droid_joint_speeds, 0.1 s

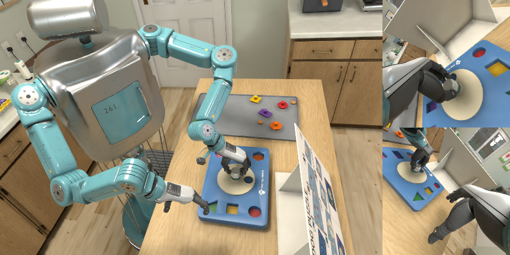R joints 47 13 -31 90 41 -84 -8, 542 -74 162, 0 0 -100, 70 71 0, 96, tips 15 -12 123, 21 106 124, 4 106 125. L joints 83 27 -105 94 45 -88 119, 519 174 82, 0 0 -100, -74 -68 0, 29, tips 16 -24 124, 24 -68 125, 5 -67 125. Torso joints 402. Base. Camera 931 -263 883, -60 41 -68, 66 74 -14

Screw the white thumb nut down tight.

[0.00, 0.00, 0.00, 0.00, 0.00, 0.00, 0.00, 0.00, 0.000, 0.000, 0.000, 0.000, 0.000, 0.000, 0.000, 0.000, 0.000, 0.12, 0.59, -0.21, 0.41, -0.43, 1.34, -1.49, 0.85, 0.000, 0.000, 0.000, 0.000, 0.000, 0.000, 0.000, 0.000, 0.000, 0.000, 0.000, 0.000, 0.00]
